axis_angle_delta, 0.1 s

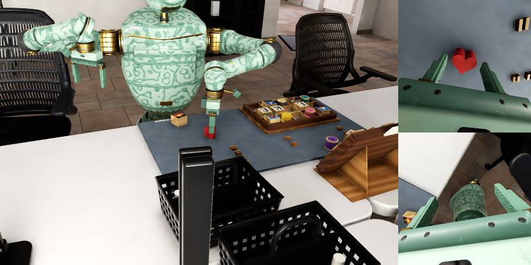R 397 -304 195, 1 -1 -100, -51 -86 0, 110. L 550 148 60, 0 0 -100, 97 -25 0, 65. Base. Camera 1687 -102 681, -86 15 -49, 16 99 3

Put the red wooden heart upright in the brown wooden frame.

right position: 0.0 0.0 0.0
left position: 0.0 0.1 -0.8; rotation: -0.19 -0.84 0.51 0.1
